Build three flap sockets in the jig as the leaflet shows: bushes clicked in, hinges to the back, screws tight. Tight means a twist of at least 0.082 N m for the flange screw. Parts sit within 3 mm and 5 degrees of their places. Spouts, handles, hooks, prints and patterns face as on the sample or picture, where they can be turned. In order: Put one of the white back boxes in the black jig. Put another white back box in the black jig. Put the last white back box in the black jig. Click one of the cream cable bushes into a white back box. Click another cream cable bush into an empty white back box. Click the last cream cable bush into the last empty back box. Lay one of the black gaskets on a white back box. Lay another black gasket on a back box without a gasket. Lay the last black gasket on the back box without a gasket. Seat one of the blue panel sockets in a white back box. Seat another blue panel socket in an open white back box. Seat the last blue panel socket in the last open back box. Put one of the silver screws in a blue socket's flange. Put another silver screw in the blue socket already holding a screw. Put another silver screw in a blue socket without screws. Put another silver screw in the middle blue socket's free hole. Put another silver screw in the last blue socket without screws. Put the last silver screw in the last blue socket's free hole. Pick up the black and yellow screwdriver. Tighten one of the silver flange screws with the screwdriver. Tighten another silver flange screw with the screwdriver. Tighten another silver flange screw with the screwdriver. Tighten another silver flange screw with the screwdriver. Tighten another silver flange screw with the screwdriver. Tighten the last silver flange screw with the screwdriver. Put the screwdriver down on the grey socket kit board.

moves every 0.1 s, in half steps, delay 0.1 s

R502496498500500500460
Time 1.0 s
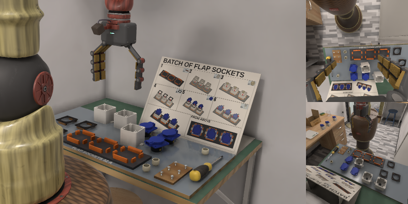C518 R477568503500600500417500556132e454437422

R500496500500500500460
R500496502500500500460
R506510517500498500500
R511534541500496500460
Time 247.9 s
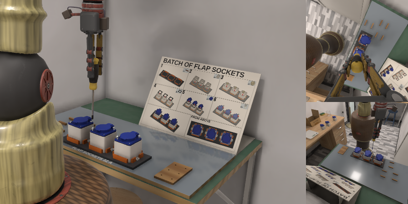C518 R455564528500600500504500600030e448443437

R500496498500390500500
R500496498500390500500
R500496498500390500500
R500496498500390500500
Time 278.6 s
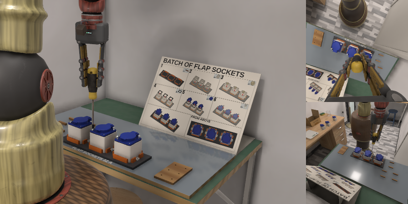C518 R455572528500600500400500508030e448445440

R499496496500386500500
R499496494500384500500
R499496494500384500500
R499496494500384500500
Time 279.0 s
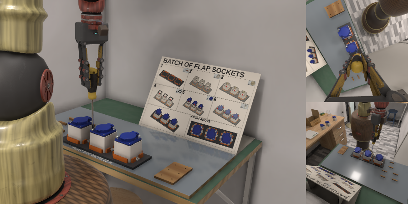C518 R455572528500600500425500434030e448445440

R501496496500386500500
R501496496500386500500
R501496496500386500500
R501496496500384500500
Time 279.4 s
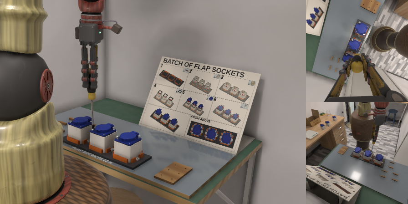C518 R455572528500600500496500400030e448445440

R501496496500384500500
R501496496500392500500
R501502496500430500500
R501508496500478502500
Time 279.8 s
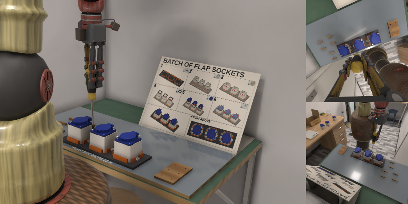C518 R455572527500600500567499425030e448445440

R501506496500540502500
R499502496500586500500
R500502498500612500500
R500500498500616500500
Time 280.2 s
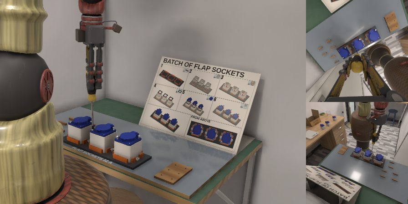C518 R455573527500600500538500408030e448445440

R500500498500616500500
R500500498500616500500
R500500500500616500500
R502500498500616500500
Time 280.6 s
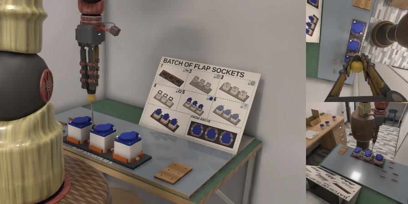C518 R454573528500600500460500408030e448445441

R502500498500616500500
R502500498500618500500
R502500498500618500500
R502500498500616500500
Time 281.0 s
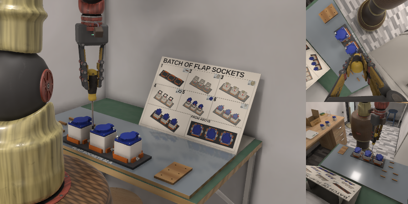C518 R455573528500600500406500466030e448446441

R504500497502616500500
R503500495502616500500
R503500495502618500500
R502500498500618500500
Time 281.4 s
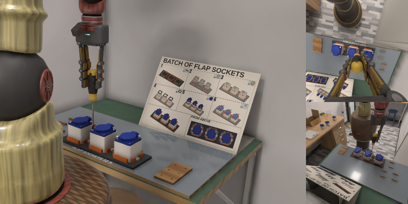C518 R455573528500600500410500544030e448446441

R502500498500616500500
R501500496500616500500
R503500493502618500500
R503500493502618500500
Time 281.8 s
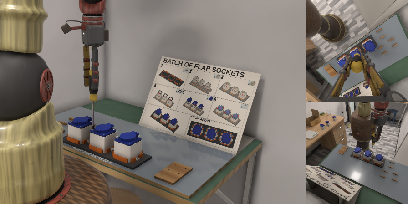C518 R455573528500600499470501595030e449446442

R503500495502618500500
R501500494500618500500
R501500494500618500500
R501500494500612500500
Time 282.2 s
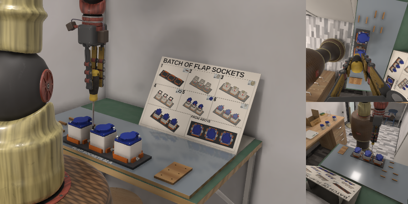C518 R455573528500600500548500588030e449446441

R501500496500574500500
R501500496500532500500
hold
R501500496500504500500
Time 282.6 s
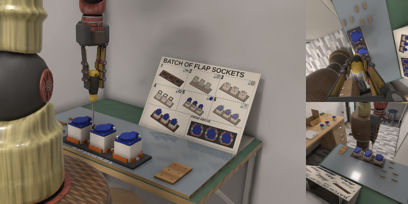C518 R455573528500600500579500561030e449445441

hold
R501500496500498500500
R501500496500488500500
R502496498500486500500
R502490498500494500500
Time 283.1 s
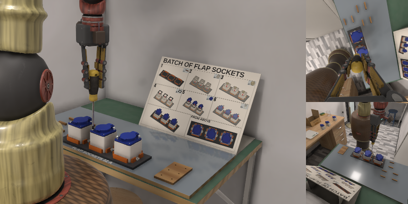C518 R455573528500600501576500565030e449445440

R500488498500476500500
R500488498500434500500
R500492498500398500500
R502496498500386500500
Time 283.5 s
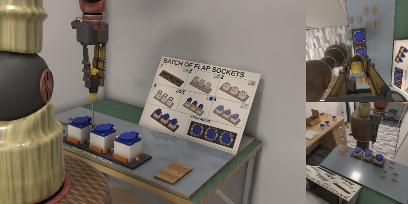C518 R455572528500600500553500585030e449445440

R502498498500384500500
R500496498500384500500
R500496498500382500500
R500496498500382500500
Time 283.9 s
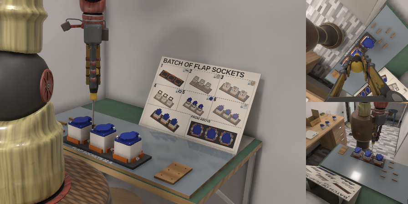C518 R455572528500600500475500597030e449445440

R500500498500408500500
R500504498500452500500
R499508496500506500500
R501504496500554500500
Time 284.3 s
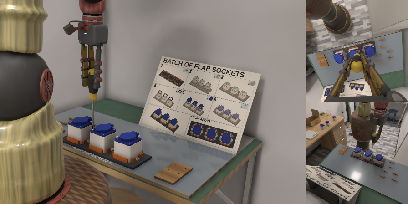C518 R455573528500600500430500571030e449446441

R501500496500584500500
R501500496500594500500
R501500496500578500500
R501500496500544500500
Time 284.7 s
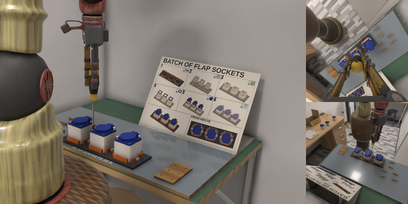C518 R455573528500600500476500597030e449446441

R501500496500518500500
hold
hold
R501500496500494500500
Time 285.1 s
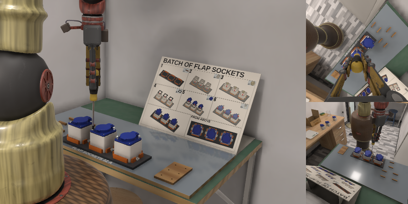C518 R455573528500600500486500599030e449446441

R501498496500486500500
R501488496500488500500
R503474495500494500500
R510462498500490500500
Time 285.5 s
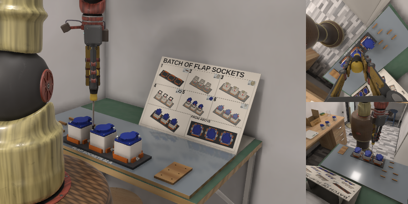C518 R455573528500600500479500598030e449446441

R520458500500482500500
R540464504500474500500
R555472509500470500500
R561482510500468500500
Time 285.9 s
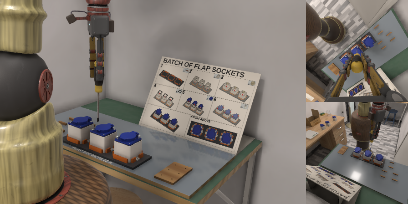C518 R461566529500600500466500594030e450444438

R557490509500470500500
R542492506500476500500
R527492503500478500500
R512494500502448498500
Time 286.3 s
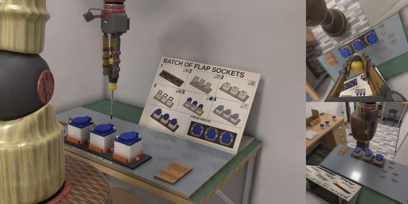C518 R471564531499600500448500586030e454445440

R504496497502410498500
R497496496500388500500
R497496496500384500500
R500496498500384500500
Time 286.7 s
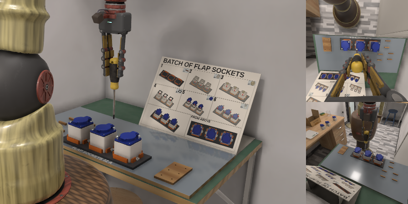C518 R472564531500600500408500540030e454445440

R499496496500384500500
R499496494500384500500
R499496494500384500500
R499496494500384500500
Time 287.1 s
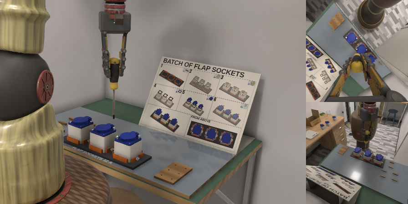C518 R471564531500600500408500461030e454445440

R499496496500384500500
R501496496500384500500
R501496496500384500500
R501496494500382500500
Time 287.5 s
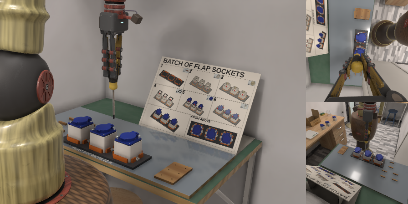C518 R471564531500600500466500406030e454444440

R501496494500390500500
R501496496500428500500
hold
hold
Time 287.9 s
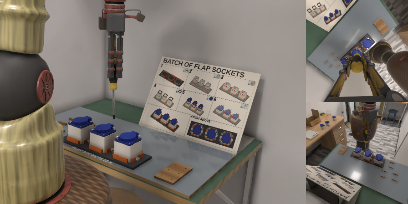C518 R471564530500600500527500404030e454444440

hold
R501500496500490500500
R501506496500480500500
R501512496500474500500
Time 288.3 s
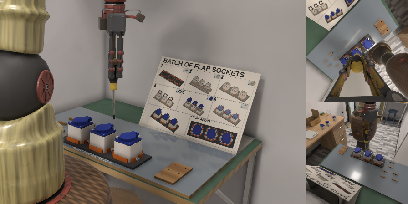C518 R471565530500600500532500405030e454444440

R502514498500470500500
R501516496502466502500
R501516496502466502500
R501514496500468500500
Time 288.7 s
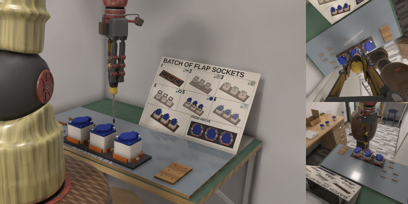C518 R472568530500600500551500414030e455445441

R502510498500472500500
R502510498500482500500
R501510496500502500500
R499506496500544500500
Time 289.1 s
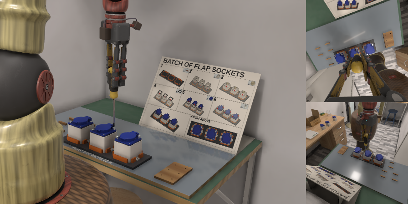C518 R472572530500600500565500424030e455447443

R499502496500588500500
R500502498500612500500
R500500498500616500500
R500500498500616500500
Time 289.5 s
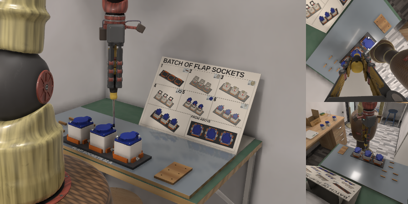C518 R472572531500600500510500401030e455447443

R500500498500616500500
R500500498500618500500
R502500498500618500500
R502500498500618500500
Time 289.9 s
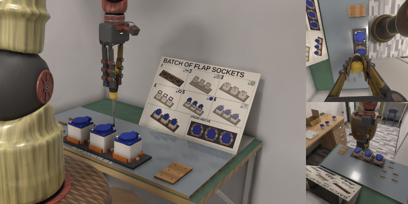C518 R471572531500600500435500424030e455447443

R502500498500616500500
R502500498500616500500
R504500497500616500500
R503500495500618502500
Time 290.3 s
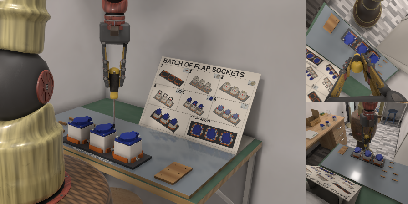C518 R472572531501600500400501495030e455447444

R503500495500618502500
R501500496500618500500
R501500496500616500500
R501500496500616500500
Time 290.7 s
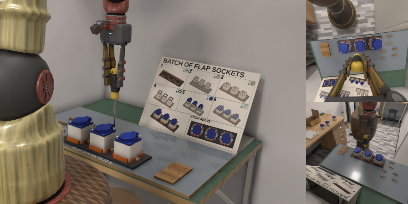C518 R472572531500600500428500569030e455447444

R501500494502618500500
R501500494502618500500
R501500494500616500500
R501500496500616502500
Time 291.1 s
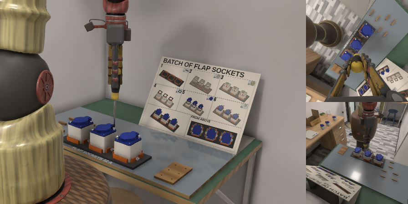C518 R472572531500600500501500600030e455447444

R501500496500618500500
R501500494502618500500
R499500494502610500500
R499500494502572500500
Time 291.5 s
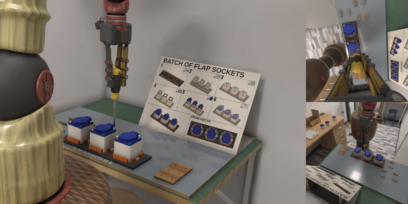C518 R473572531500600500573500568030e455447444

R499500496500530500500
hold
hold
R501500496
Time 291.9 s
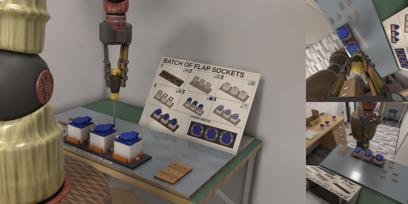C518 R472572531500600500586500550030e455447444

R501498496
R501490496
R501488496500476500500
R502488498500434500500
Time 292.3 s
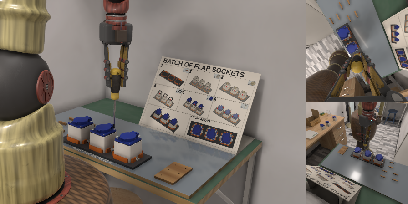C518 R473572531500600500586500551030e455447443

R500494498500400500500
R500496500500386500500
R500496498500384500500
R500494498500386500500
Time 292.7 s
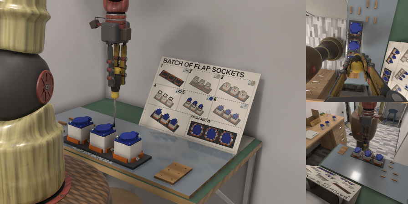C518 R472571531500600500534500594030e455447443

R500494498500386502500
R500496498500386502500
R500496498500384500500
R500496498500384500500
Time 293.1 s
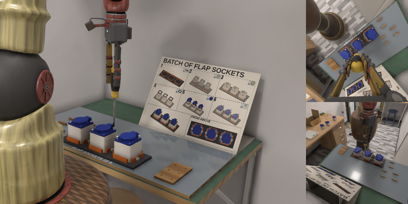C518 R472571531500600500456500590030e455447443

R500496498500384500500
R499496496500386500500
R499496496500386500500
R497496496500386500500
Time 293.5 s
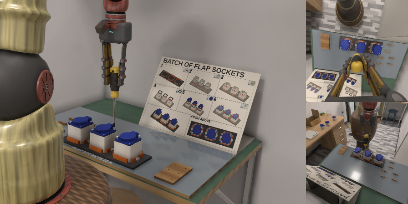C518 R472571531500600500405500530030e455447443

R499496496500384500500
R499496496500384500500
R499496496500384500500
R499496494500386500500
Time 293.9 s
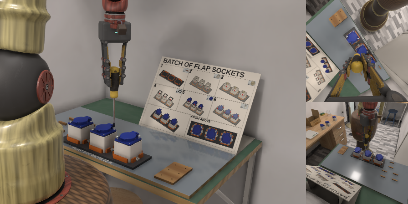C518 R472571531500600500413500451030e455447443

R501496494500386502500
R501496494500386502500
R501496496500384500500
R501496496502384500500
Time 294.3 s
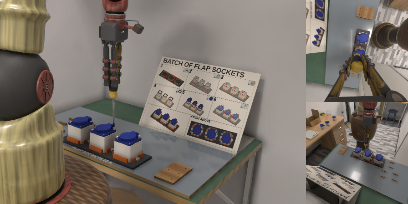C518 R472571531500600500474500403030e455447443

R501496496500384500500
R501496496500386500500
R501500496500410500500
R501506496500452500500
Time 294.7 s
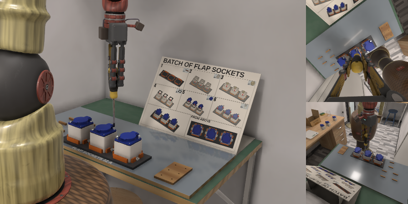C518 R472571530500600500552500414030e455447443

R501508496500510500500
R500504498500566500500
R500502498500602500500
R500500498500614500500
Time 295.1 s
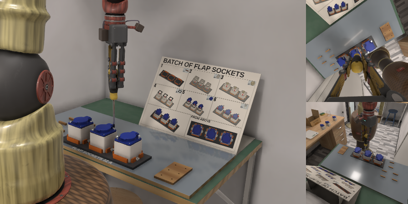C518 R472572531500600500536500407030e455447443

R500500498500616500500
R500500498500616500500
R500500498500618500500
R502500498500618500500
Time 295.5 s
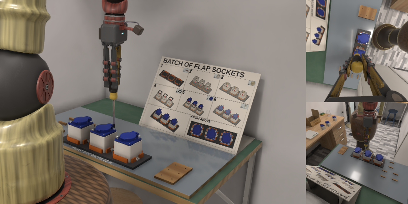C518 R472572531500600500459500409030e455447444

R502500498500618500500
R502500498500616500500
R502500498500616500500
R501500496500618500500
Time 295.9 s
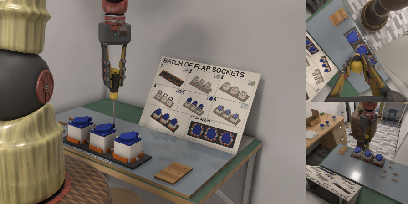C518 R472572531500600500406500467030e455447444

R503500495502618500500
R503500495502618500500
R503500495500616502500
R501500496500616500500
